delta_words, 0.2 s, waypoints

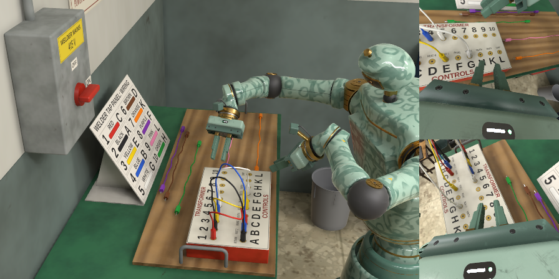R 36 845 1439, -23 69 -69, -95 -2 30, 22. L 208 842 1381, -67 64 38, 50 0 87, 22. Base. Camera 993, 0 48 88, 100 -1 0

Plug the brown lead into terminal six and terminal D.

R right 0 L right 0 B514488482
